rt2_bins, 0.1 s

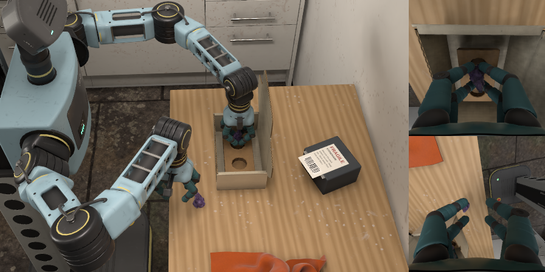R 362 -194 936, 0 0 -100, -98 18 0, 29, tips 19 -23 131, 19 23 131, -19 23 131, -19 -23 131. L 530 34 858, 0 0 -100, 100 0 0, 6, tips 19 11 131, 19 -11 131, -19 -6 130, -19 10 131. Base. Camera 421 -910 2039, 1 63 -78, 100 -3 -1

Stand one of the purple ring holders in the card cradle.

0 128 128 128 128 128 128 188 128 128 128 128 128 128 128 128 128 128 128 128 128 128 127 128 128 128 255 128 128 128 128 128 128 128 128 128 128 128 128 128 128 128
